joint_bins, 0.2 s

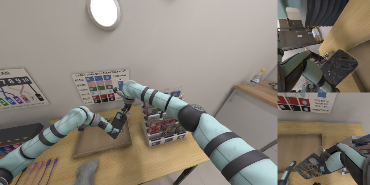R joints 88 5 -64 52 110 -98 120, 483 154 237, -50 43 -75, 73 -26 -63, 6, tips 13 28 105, 21 47 106, 6 47 106. L joints 21 56 -19 119 106 -73 -78, 428 189 203, 68 -24 -69, 47 87 16, 81, tips 13 14 101, 18 -89 104, 4 -93 103. Torso joints 326. Base. Head 6 32. Camera 109 12 674, 82 9 -57, 11 -99 0

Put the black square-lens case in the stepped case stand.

128 134 126 140 127 125 131 0 128 128 128 128 128 128 128 128 128 122 138 137 140 133 126 147 255 128 128 128 128 128 128 128 128 128 128 128 128 128 128 128
